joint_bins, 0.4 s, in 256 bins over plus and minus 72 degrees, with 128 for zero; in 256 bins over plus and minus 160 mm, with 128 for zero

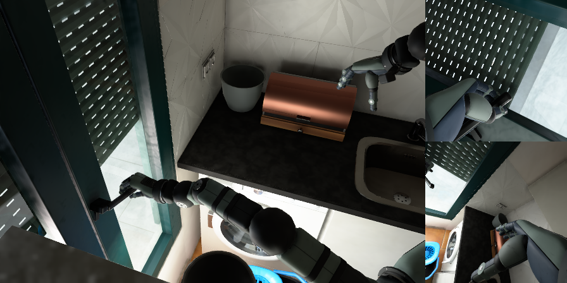R joints 161 -16 24 21 -43 -107 68, 405 43 1498, 0 0 -100, 100 0 0, 81, tips 13 -10 103, 18 89 104, 3 90 105, -11 90 102. L joints 137 31 3 73 26 22 -26, 666 558 1173, 38 53 -76, -73 -34 -60, 4, tips 12 -29 104, 18 -47 104, 3 -45 105, -11 -46 102. Torso joints 777. Camera -3 659 1969, 64 -36 -68, -49 -87 0

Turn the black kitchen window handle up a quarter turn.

128 128 128 128 128 128 128 255 128 128 128 128 128 128 128 128 128 128 128 128 135 137 134 129 124 128 140 0 128 128 128 128 128 128 128 128 128 128 128 128 128
